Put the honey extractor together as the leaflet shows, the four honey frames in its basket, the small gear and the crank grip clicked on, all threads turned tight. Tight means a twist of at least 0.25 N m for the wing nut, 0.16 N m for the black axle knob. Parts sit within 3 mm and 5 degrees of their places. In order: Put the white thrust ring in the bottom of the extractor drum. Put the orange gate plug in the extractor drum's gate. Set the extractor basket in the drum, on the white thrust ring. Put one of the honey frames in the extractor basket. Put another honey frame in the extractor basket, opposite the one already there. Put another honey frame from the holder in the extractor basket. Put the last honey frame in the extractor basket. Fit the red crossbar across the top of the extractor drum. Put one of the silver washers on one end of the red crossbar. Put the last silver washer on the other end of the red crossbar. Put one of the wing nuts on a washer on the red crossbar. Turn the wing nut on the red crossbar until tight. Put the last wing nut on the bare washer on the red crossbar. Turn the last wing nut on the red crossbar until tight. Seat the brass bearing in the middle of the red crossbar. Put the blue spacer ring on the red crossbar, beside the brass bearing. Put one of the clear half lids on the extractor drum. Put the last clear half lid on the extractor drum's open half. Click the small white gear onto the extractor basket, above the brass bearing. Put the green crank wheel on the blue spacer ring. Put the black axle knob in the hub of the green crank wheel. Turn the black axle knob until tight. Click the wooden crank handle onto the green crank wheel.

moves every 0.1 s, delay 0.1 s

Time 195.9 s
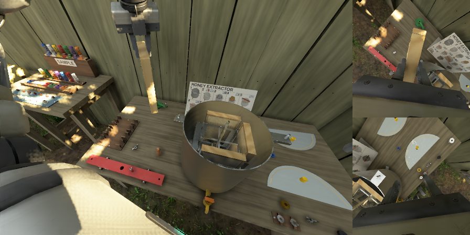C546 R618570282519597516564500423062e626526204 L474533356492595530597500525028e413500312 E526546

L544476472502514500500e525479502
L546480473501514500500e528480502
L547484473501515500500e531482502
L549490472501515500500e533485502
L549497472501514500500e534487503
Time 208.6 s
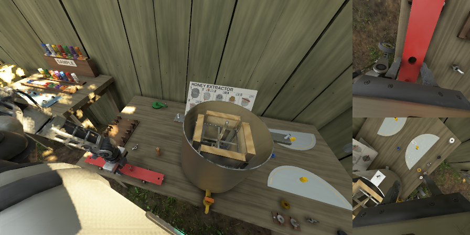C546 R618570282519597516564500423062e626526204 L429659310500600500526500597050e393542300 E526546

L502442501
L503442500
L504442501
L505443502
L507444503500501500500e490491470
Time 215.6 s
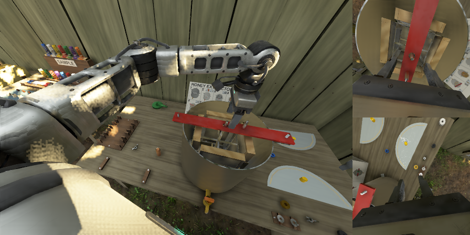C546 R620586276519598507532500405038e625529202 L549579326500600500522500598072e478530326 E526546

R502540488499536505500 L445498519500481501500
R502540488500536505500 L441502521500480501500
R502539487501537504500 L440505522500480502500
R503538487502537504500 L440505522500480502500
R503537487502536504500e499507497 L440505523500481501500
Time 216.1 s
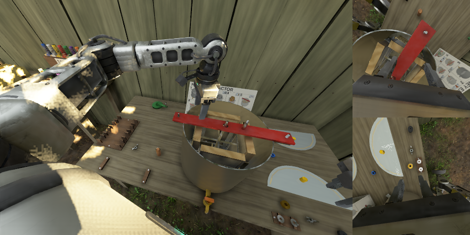C546 R621607269511599496465500406038e625535202 L519579336498600500487499599072e452530331 E526546

R503537488502536503500e499506498 L440504523500482500500
R503537488502536502500e499507498 L440505521500483499500
R502537489503537502500 L442510519500484499500
R502537489503537502500 L447524516500488499500
R502537490502536501500 L455537513500491500500
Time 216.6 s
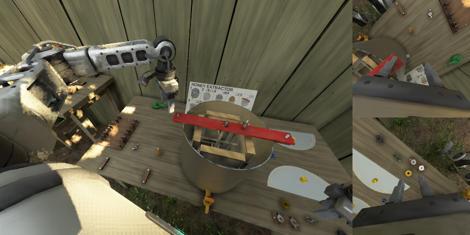C546 R623628262502600496414499449038e625540201 L488583348500600500456500590072e422531325 E526546

R501538490502536500500 L463549510500494500500
R500538491502536500500 L471554509500496500500
R500539491502535500500 L477556507
R500537493502530500500 L483551506501499500500
R500530495501519499500 L489539504
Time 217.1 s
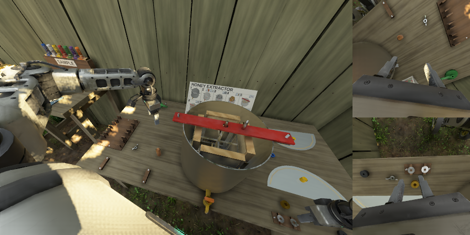C546 R623649257499600499401499512038e624547202 L471610352500600500449500586072e410539317 E526546

R500521498501510499500 L494525502
R500510499 L497511501
hold
hold
hold
hold
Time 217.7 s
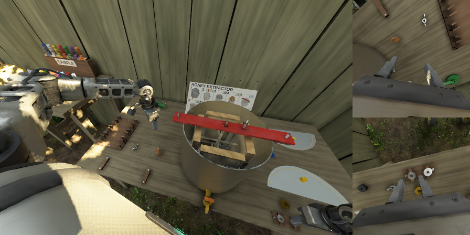C546 R623656256500600500403500526038e622551204 L468620353500600500448500586072e410543316 E526546

R500505500
R499510500
R499514500e499505509
R499514500 Le502497502
R500512501
R499511500
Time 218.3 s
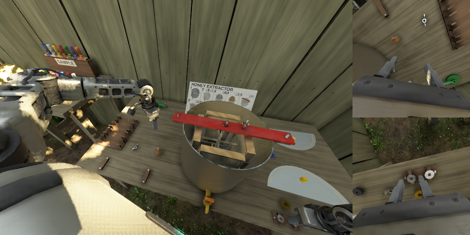C546 R623661256500600500403500526038e622553207 L468619353500600500448500586072e410542316 E526546

R500507500
hold
hold
R500499500500500500462
hold
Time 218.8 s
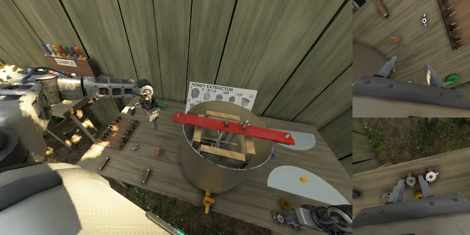C546 R623664256500600500403500525038e621555208 L468619353500600500448500586072e410542317 E526546

R500500500
hold
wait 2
R500490500
R500478501
R499465509
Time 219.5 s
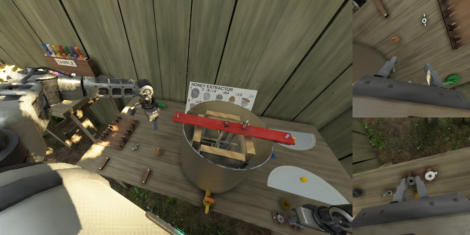C546 R623661256500600500403500525023e621554207 L468619353500600500448500586072e410542317 E526546

R496456518
R493449526500499500500
R491446531
R489445533
R487445532
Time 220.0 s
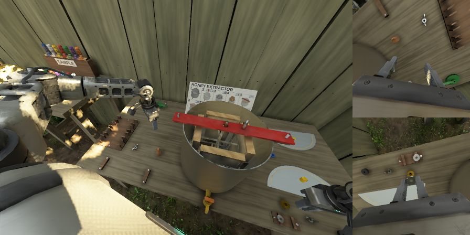C546 R619636268500600500403500525023e624546205 L468619353500600500448500586072e410542317 E526546

R486445532
R485446531499500501500e502485520
R485446531
R484446532
R484447534
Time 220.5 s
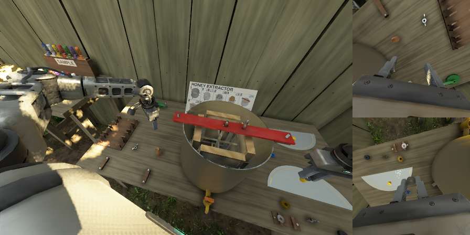C546 R612605285500600500403500525023e625538214 L468619353500600500448500586072e410542317 E526546

R485448536
R486449538
R487452539
R489461537
R492472532
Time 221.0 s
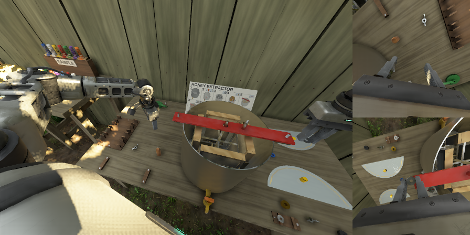C546 R604578305499600499403500525023e621530233 L468619353500600500448500586072e410542317 E526546

R496489520
R499503509
R500507503
hold
hold
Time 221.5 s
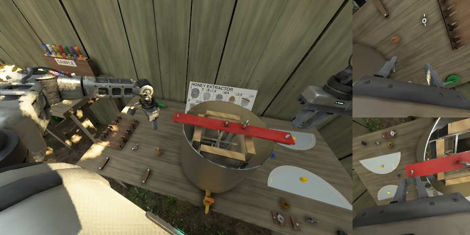C546 R602575313499600499403500525023e617528243 L468619353500600500448500586072e410542317 E526546

hold
R500506499
R499513499
R498518499501500500500
R498519499
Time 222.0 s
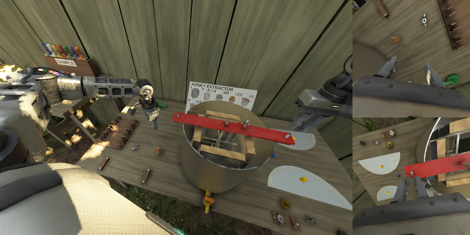C546 R602578313500600500403500525023e617529242 L468619353500600500448500586072e410542317 E526546

R499516500
R500512500
R500510500
R500508500
R500505500
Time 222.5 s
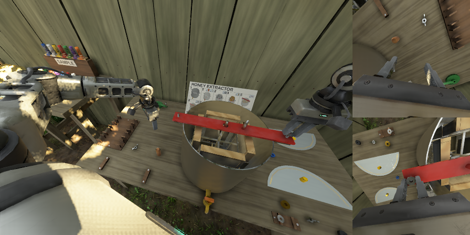C546 R601586312500600500403499525023e617533242 L468619353500600500448500586072e410542317 E526546

hold
hold
hold
R500503500
R500505500
R500506500
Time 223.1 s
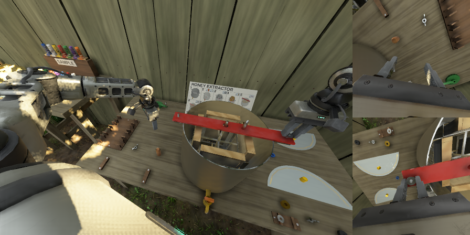C546 R601588312500600500403499525023e617533242 L468619353500600500448500586072e410542317 E526546

R500505500
R500504500
hold
hold
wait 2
R500500500500500500514
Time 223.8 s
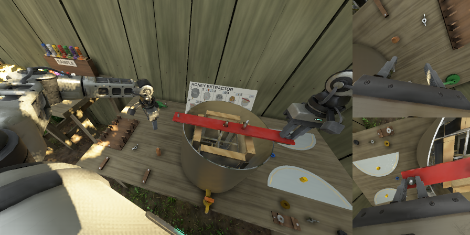C546 R601589312500600500403500525023e617534242 L468619353500600500448500586072e410542317 E526546

hold
hold
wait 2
R500499500
R500494500
R500484500
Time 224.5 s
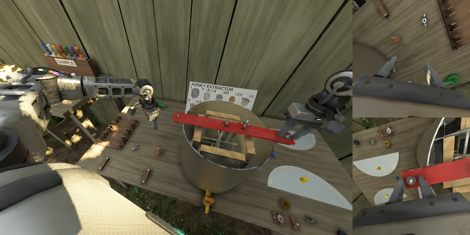C546 R601589312500600500403500525037e617534242 L468619353500600500448500586072e410542317 E526546

R501479496500502500500
R503481488500503500500
R506494475500506500500e511494476
R508512460500508500500
R509527451499510500500
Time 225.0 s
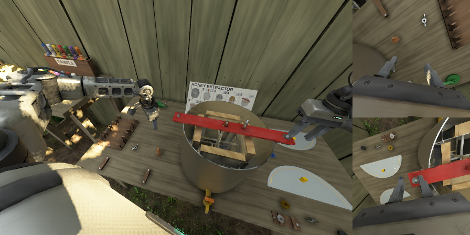C546 R603583305500600501405500531037e620531236 L468619353500600500448500586072e410542316 E526546

R509535447499510500500
R508537447500508500500
R508536447500507500500
R507536446500506500500
R506536446500506500500
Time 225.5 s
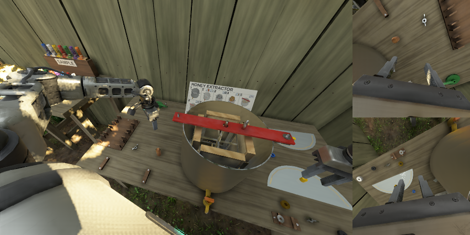C546 R608601276500600500411500546037e626536210 L468619353500600500448500586072e410542317 E526546

R506536446500506500500
R506536446499505500500
R507536446499505500500
R507535446500505500500
R507534446500505500500
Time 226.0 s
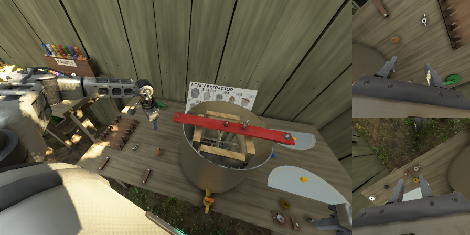C546 R611621247500600500416500555037e622535185 L468619353500600500448500586072e410542317 E526546

R508534446500505500500
R508533446500505500500
R508531447500504500500
R507526454
R505518466500501500500
